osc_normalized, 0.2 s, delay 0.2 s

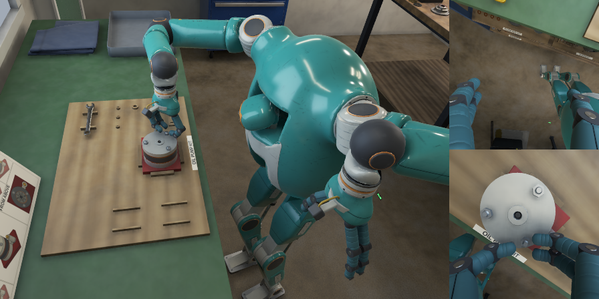R 363 -168 94, 1 0 -100, 47 -88 0, 21, tips 0 -20 130, 12 19 131, -12 18 131. L 233 399 265, 1 0 -100, 0 -100 0, 126, tips 0 75 145, 12 -74 147, -12 -74 147. Base. Camera 602 619 822, -36 -62 -69, -90 43 7

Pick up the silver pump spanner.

[0.001, 0.000, 0.004, 0.000, 0.000, 0.000, 0.66, 0.000, 0.000, 0.000, 0.000, 0.000, 0.000, 0.000, 0.000, 0.000, 0.000, 0.000, 0.000, 0.000, 0.000, 0.000, -1.00, 0.000, 0.000, 0.000, 0.000, 0.000, 0.000, 0.000, 0.000, 0.000, 0.000, 0.000, 0.000]
